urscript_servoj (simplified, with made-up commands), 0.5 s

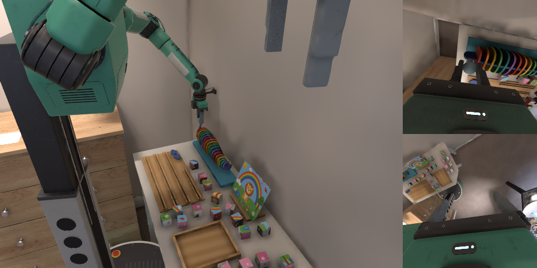R joints 141 -11 104 98 41 84 102, 420 -549 800, 0 0 -100, 0 -100 0, 110. L joints 48 71 -96 91 71 -46 44, 421 512 156, 0 0 -100, 25 -97 0, 30. Torso joints 921. Base. Camera 292 -847 889, 8 85 -52, 99 -11 -2
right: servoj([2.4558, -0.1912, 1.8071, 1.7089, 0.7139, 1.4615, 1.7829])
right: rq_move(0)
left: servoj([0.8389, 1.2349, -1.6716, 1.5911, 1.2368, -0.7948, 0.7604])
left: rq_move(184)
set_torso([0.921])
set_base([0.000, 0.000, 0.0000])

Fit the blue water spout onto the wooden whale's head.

left: servoj([0.8292, 1.2231, -1.6728, 1.5738, 1.2349, -0.7831, 0.7589])
left: rq_move(255)
set_base([0.000, 0.000, 0.0002])
